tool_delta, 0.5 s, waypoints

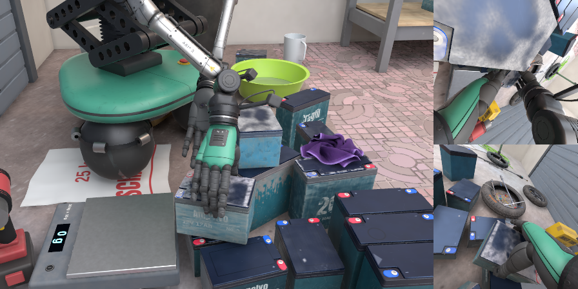R 29 490 652, 11 99 -3, -29 1 -96, 96, tips 14 3 126, 24 132 109, 6 112 126, -11 113 119, -35 118 92. L -37 387 752, -30 -23 -92, -11 -96 27, 30, tips 55 -103 74, 27 -143 97, 4 -154 101, -18 -145 97, -39 -121 88. Camera 671, 0 50 87, 100 -1 0

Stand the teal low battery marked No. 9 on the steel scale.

R500498500499500505492t505538497i500500500m498482503r498484505l500501499 L502497508501501500501t500500500i500500500m501500500r501500501l499498497
